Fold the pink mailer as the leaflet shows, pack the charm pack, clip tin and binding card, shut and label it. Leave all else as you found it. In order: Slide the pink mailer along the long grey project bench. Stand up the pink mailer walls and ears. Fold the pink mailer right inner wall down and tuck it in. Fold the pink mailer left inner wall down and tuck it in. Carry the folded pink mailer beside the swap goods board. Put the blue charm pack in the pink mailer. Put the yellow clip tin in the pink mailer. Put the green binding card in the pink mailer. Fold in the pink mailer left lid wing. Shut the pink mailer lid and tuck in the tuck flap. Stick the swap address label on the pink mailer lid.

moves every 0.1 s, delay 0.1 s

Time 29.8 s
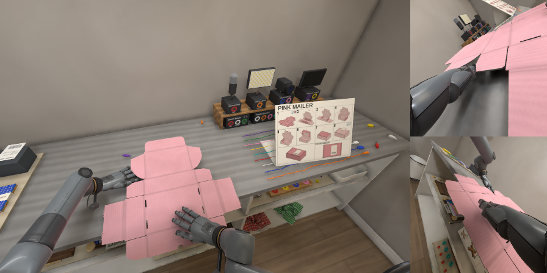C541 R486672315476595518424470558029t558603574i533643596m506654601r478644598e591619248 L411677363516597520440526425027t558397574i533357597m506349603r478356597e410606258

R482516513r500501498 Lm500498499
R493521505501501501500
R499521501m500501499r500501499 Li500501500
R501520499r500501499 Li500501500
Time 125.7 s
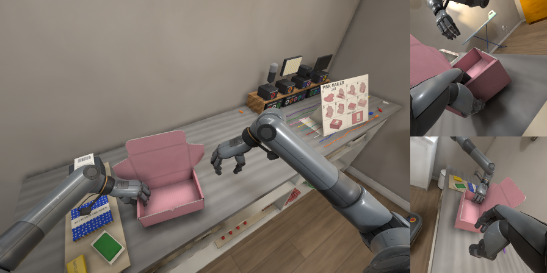C541 R519618344500600500400500506039t516519624i526575625m506575625r485575621e600601283 L439662336519598504405519477004t517462623i525441625m506442624r486442621e395600247

L500511499
L500507499
L500503500
hold
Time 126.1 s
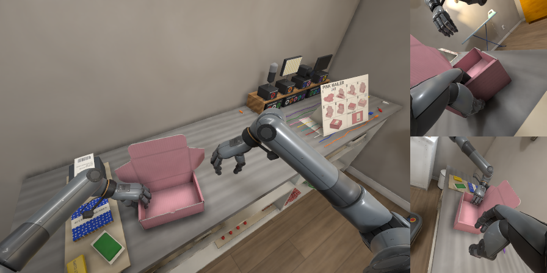C540 R519618344500600500400500506039t516519624i526575625m506575625r485575621e600601283 L438665336518598505405519477004t517462623i525441625m506442624r486442621e396601247

hold
hold
Lt501492498i500507498m500505498
Lt499500500i500501500m500501500r500501500
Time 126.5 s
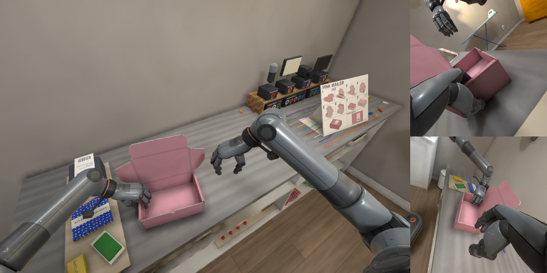C540 R519618344500600500400500506039t516519624i526575625m506575625r485575621e600601283 L438665336518598505405519477004t517462623i525441625m506442624r486442621e396601247

Lt500501500i500499500m500499500r500499500
Lt500502500i500499500m500498500r500498500
Li500498499m500498499r500497500
Lt500502500i500497500m500497500r500497500
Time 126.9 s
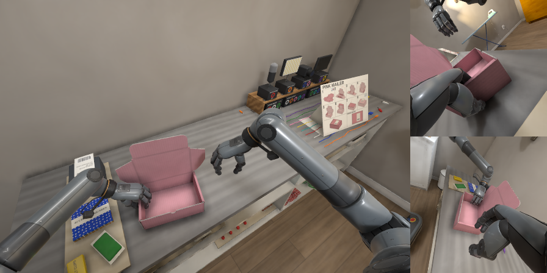C541 R519618344500600500400500506039t516519624i526575625m506575625r485575621e600601283 L438665336518598505405519477009t517465623i525439625m506440624r486440621e396601247

Lt500510500i501491500m500492500r499491500
Lt500515500i501487500m500486501r499490500
Lt500519500i502484499m500483500r499484500
Lt500523500i502483500m500482500r498482500
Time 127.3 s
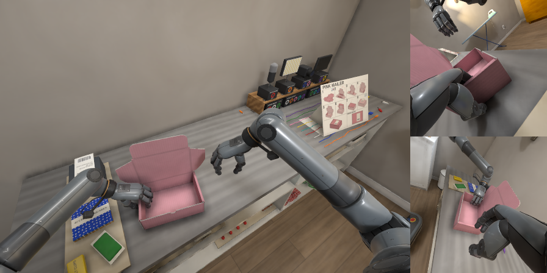C540 R519618344500600500400500506039t516519624i526575625m506575625r485575621e600601283 L439665336519598505405519477033t517476623i526426625m506426625r485429621e396601247

Lt500528499i502483500m500482500r498482500
Lt501533497i502483500m500482500r498482500
Lt501532496i502483500m500482500r499485500
Lt501532492i501488500m500484500r498483500
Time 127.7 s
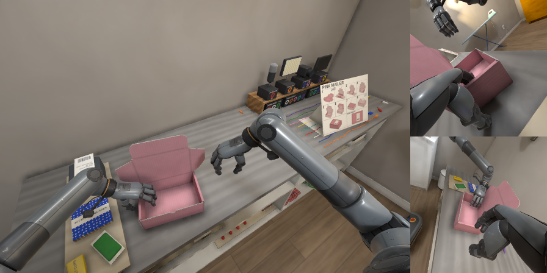C540 R519618344500600500400500506039t516519624i526575625m506575625r485575621e600601284 L439664336518598505405519477086t517506623i528403625m506404625r483406621e396601248

Lt501523492i501492499
Lt501514493i500496499r499492500
Lt500504497i500497499
Lt500498500
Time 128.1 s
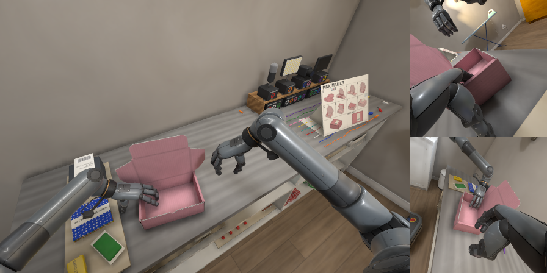C541 R519618344500600500400500506039t516519624i526575625m506575625r485575621e600601283 L438665336518598504405519477096t518529614i529395624m506394625r482393621e396601247

Lt500494503
L500499500t499487507
Lt499486507
Lt499486506
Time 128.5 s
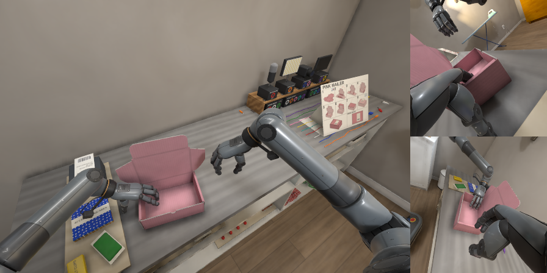C540 R519618344500600500400500506039t516519624i526575625m506575625r485575621e600601283 L438665336518598505405519477096t517520619i529394624m506393625r482393621e396601247

L500499500500499501500t499489504
L501498500499498503500t500491503
L502495500498497505500t500494502
L502489501498496507500t500497501
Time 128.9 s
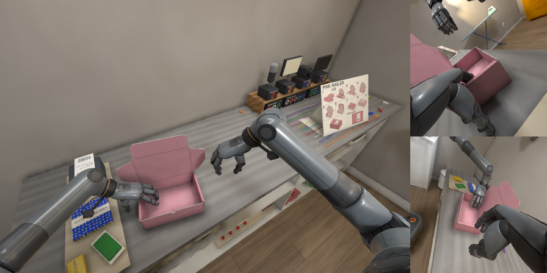C541 R519618344500600500400500506039t516519624i526575625m506575625r485575621e600601283 L439664336514599503404514474096t517509623i529394624m506393625r482393621e395600247

L501479500498497507500t500503499
L500468499499498504500t500505499
L497461497500499502500
L492462493500498501500e484483491
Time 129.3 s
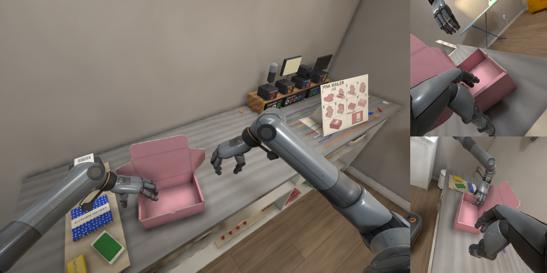C541 R519618344500600500400500506039t516519624i526575625m506575625r485575621e600601283 L438652335506600502405507470096t517512622i529394624m506393625r482393621e391595245

L482469484499496501500
L469480471499493501500
L458491467499491501500
L450499474499490502500
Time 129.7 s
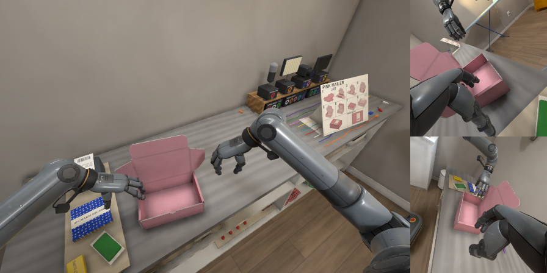C541 R519618344500600500400500506039t516519624i526575625m506575625r485575621e600601283 L426642325504600502408505461096t517513622i529394624m506393625r482393621e382588232

L445505487498490502500
L442511500498490502500
L447512507499490502500
L458510506499492502500
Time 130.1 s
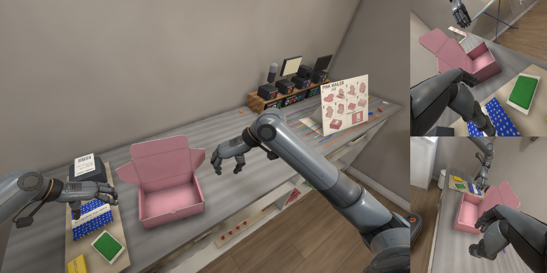C541 R519618344500600500400500506039t516519624i526575625m506575625r485575621e600601283 L403645323501600501415502448096t517513622i529394624m506393625r482393621e380585226

L473506503
L488502501500498501500
hold
hold
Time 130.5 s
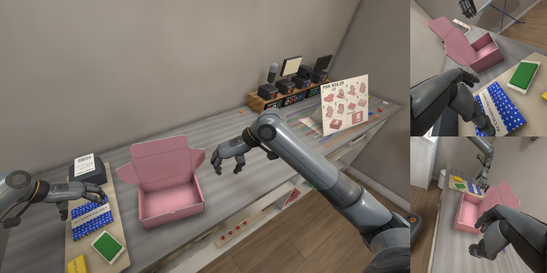C540 R519618344500600500400500506039t516519624i526575625m506575625r485575621e600601283 L395647324500600500417500444096t517513622i529394624m506393625r482393621e380585227

hold
hold
Lt500501500i500498499m500499500
Lt500507498i501492496m500495498r500498499
Lt500515492i502485491m500487492r499492495
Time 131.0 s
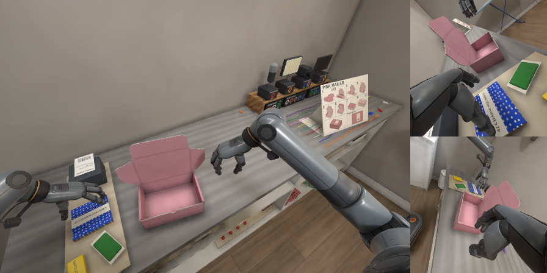C540 R519618344500600500400500506039t516519624i526575625m506575625r485575621e600601283 L395647324500600500417500444096t517513622i529394624m506393625r482393621e380585227

Lt500520487i502479486m500484489r499488492
Lt500517488i502481485m500485488r498480485
Lt500511491i501488488m500488490r498485488
Lm500491493r499490492
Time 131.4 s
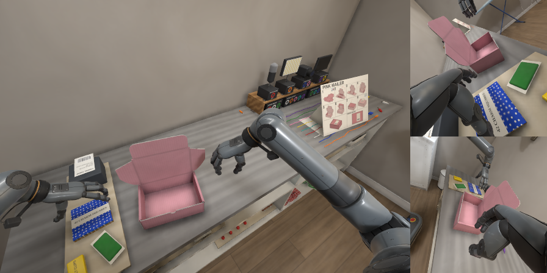C541 R519618344500600500400500506039t516519624i526575625m506575625r485575621e600601283 L395647324500600500417500444096t517534609i531374610m506376613r480376610e380585227

Lr500496496
Lr500498498
L500504500
L500512500
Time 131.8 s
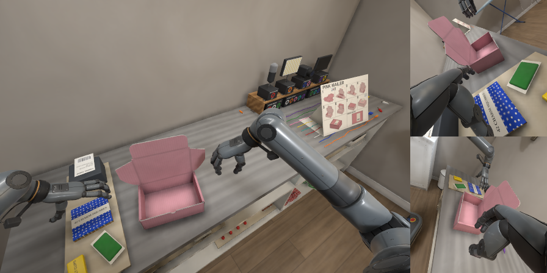C541 R519618344500600500400500506039t516519624i526575625m506575625r485575621e600601283 L395647324500600500417500444096t517537606i532370606m506369607r480370604e380585227

L499521499500501500500
L499528499
L499530499
L499526500e505508504
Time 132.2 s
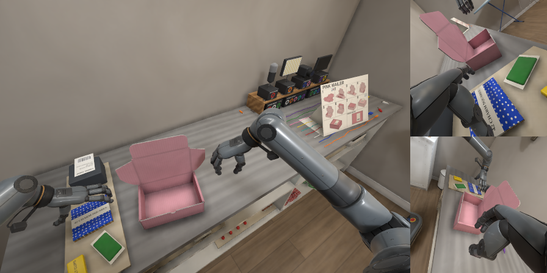C541 R519618344500600500400500506039t516519624i526575625m506575625r485575621e600601283 L395657324500600500416500445096t517537606i532370606m506369607r480370604e382590228

L500519500e503504505
L500512500500500500500
L500508500
hold
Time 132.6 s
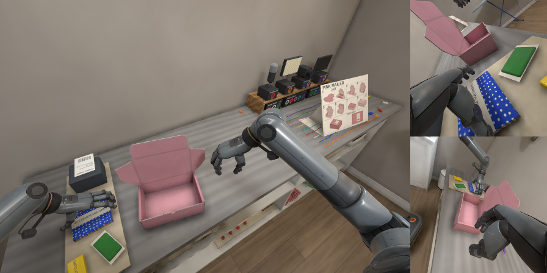C541 R519618344500600500400500506039t516519624i526575625m506575625r485575621e600601283 L395665324500600500416500445096t517537606i532370606m506369607r480370604e384592230

L500500500
hold
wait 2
L500501500t500498502i500503503m500503503r500503502
Lt500494506i499509507m500509507r501508507
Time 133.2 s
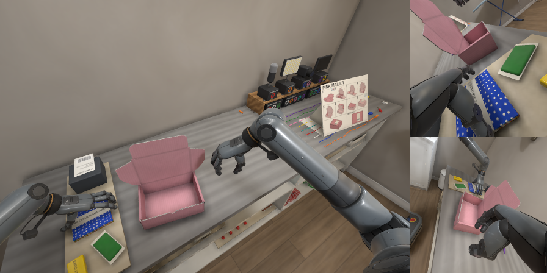C541 R519618344500600500400500506039t516519624i526575625m506575625r485575621e600601283 L395665324500600500416500445096t517537606i532370606m506369607r480370604e384592230

L500502500t500489510i499512510m500512510r501511510
Li499512509m500512509r501511509
Lt500489506i499511508m500512509r501512508
Lt500503498i500501501m500513508r501513508
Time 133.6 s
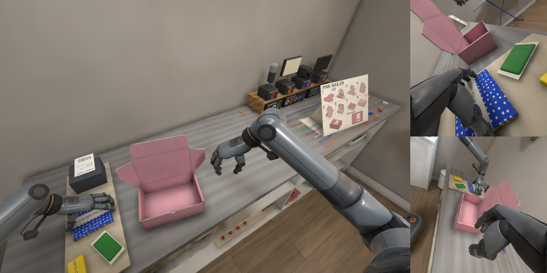C540 R519618344500600500400500506039t516519624i526575625m506575625r485575621e600601283 L395665324500600500416500445096t517526616i531380615m506380618r481381614e384592230

Lt500481508i500502501m500501499r500501500
Lt500472511i500504501m500500497r500502500
Lt499470511i500508503m500503498r500503500
Lt499475508i499511504m500507501r501507503
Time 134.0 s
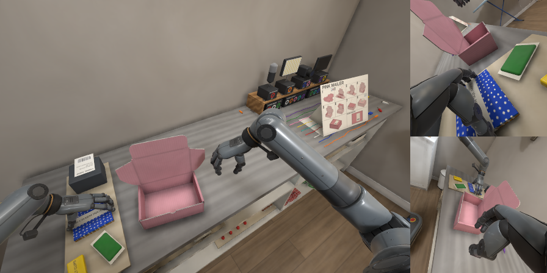C540 R519618344500600500400500506039t516519624i526575625m506575625r485575621e600601283 L395665324500600500417500445096t517524617i531380615m506380618r481381615e384592230

L501499500t499477508
L501493500
L500480500t500478507r501508503
L501469500
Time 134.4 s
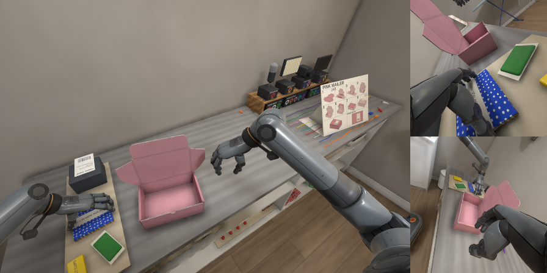C541 R519618344500600500400500506039t516519624i526575625m506575625r485575621e600601283 L395663324500600500416500445096t517523617i531381615m506381618r481382615e383590229

L506462499500501500500t500479507m500507502
L515462497500502500500
L532468496500503500500
L548477494500505500500t499481507m500508503r501508503
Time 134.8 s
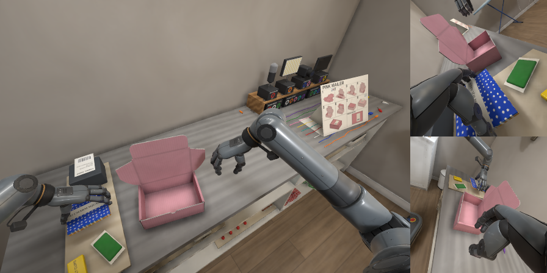C541 R519618344500600500400500506039t516519624i526575625m506575625r485575621e600601283 L399648323500600500415500447096t517522618i531381615m506381618r481382615e380585226

L557483494500506500500
L560487497500506500500
L560493506500506499500
L560499514500507499500
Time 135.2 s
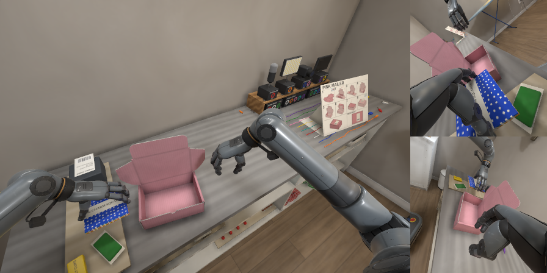C540 R519618344500600500400500506039t516519624i526575625m506575625r485575621e600601283 L424641322499600500411499454096t517524617i530382615m506382619r481383615e381587229

L560504519500507500500
L559506521500506500500
L559505521500506500500
L558505520500506500500
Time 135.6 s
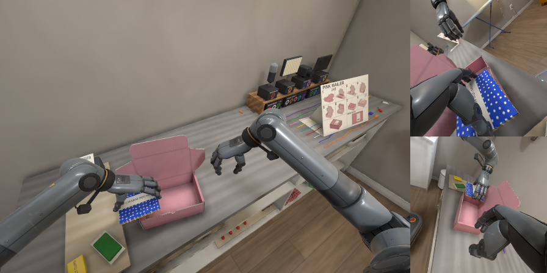C541 R519618344500600500400500506039t516519624i526575625m506575625r485575621e600601283 L449643330500600499407499463096t517524617i530382615m506382619r481383615e390594245

L548504516501505499500
L534503512501504499500
L517501506
hold
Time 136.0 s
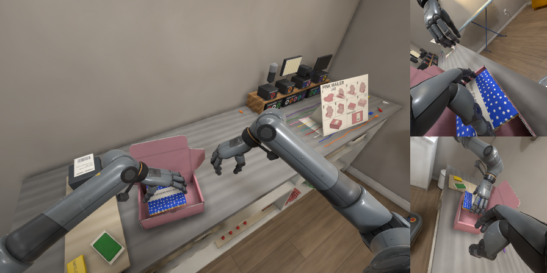C541 R519618344500600500400500506039t516519624i526575625m506575625r485575621e600601283 L467645336500600499405500469096t517524617i530382615m506382619r481383615e398597256

hold
hold
hold
hold
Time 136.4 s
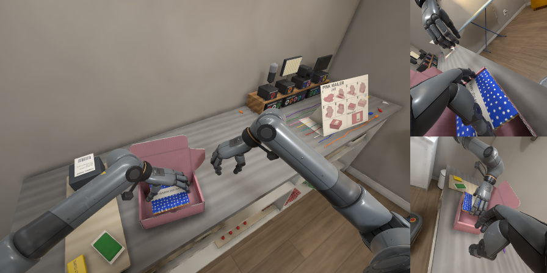C540 R519618344500600500400500506039t516519624i526575625m506575625r485575621e600601283 L468645336500600500405500469096t517524617i530382615m506382619r481383615e399597256

L501502504
L501506508
L502513510i499508504r501508503
L502520510
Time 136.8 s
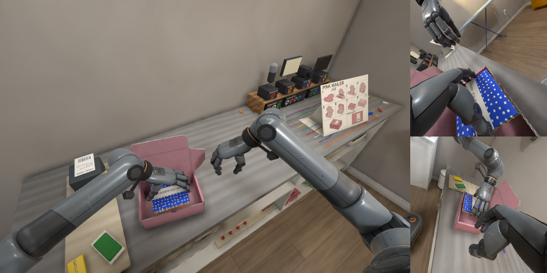C540 R519618344500600500400500506039t516519624i526575625m506575625r485575621e600601283 L468647339500600500405500469096t517524617i530382615m506382619r481383615e401598258

L501526506
L500528502
L500527499
L500524499
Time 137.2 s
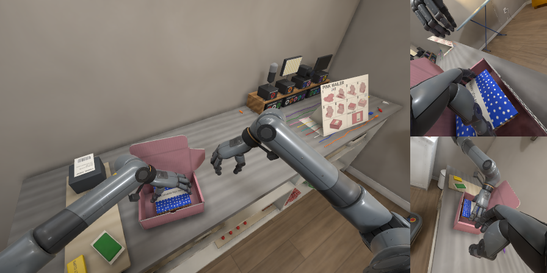C541 R519618344500600500400500506039t516519624i526575625m506575625r485575621e600601283 L468658341500600500405500469096t517524617i530381616m506382619r481383615e404601258

L500520500
L500515500
L500511500
L500507500
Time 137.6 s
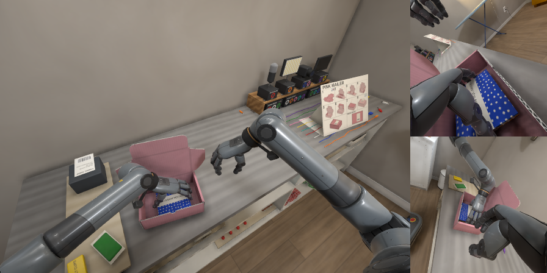C541 R519618344500600500400500506039t516519624i526575625m506575625r485575621e600601283 L468666341500600500405500469096t517524617i530381616m506382619r481383615e406603258

hold
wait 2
Lt499490505i499504502m500504501r501504502
L500498499t500501500i500500501m500500501r500500501
Lt500501499i500499499m500499499r500499499
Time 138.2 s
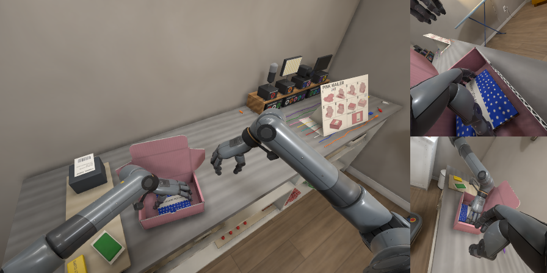C541 R519618344500600500400500506039t516519624i526575625m506575625r485575621e600601283 L468667341500600500405500469096t517525617i531381616m506382619r481383615e407603258

L500498500t500500498i500498499m500498499r500498498e497497502
L500498500i500498498m500498498r500498498
L500496500t500501498i500498498m500497498r500498498
L500489499t500504496m500498498
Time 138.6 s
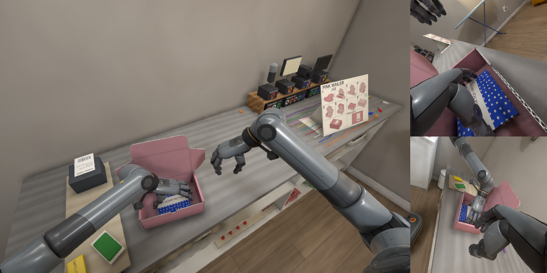C541 R519618344500600500400500506039t516519624i526575625m506575625r485575621e600601283 L468666341500600500405500469096t518521617i531379614m506379617r481380613e406602258

L500481499r500499499
L501471497t499507496i500498499m500497497r500497498
L501464494t499508497r500496497
L497462491t499510496i500499499
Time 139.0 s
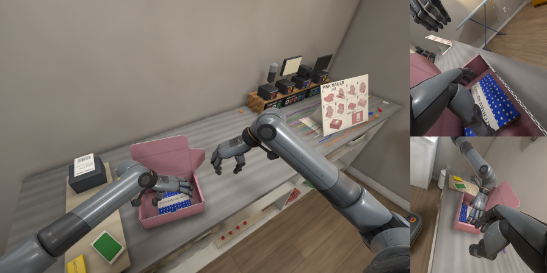C541 R519618344500600500400500506039t516519624i526575625m506575625r485575621e600601283 L469657340500600500405500469096t518519617i531377613m506377614r480378611e402599257

L491466486500499500500t499510495
L479478477499496500500
L466489469499494500500
L457497463500493500500
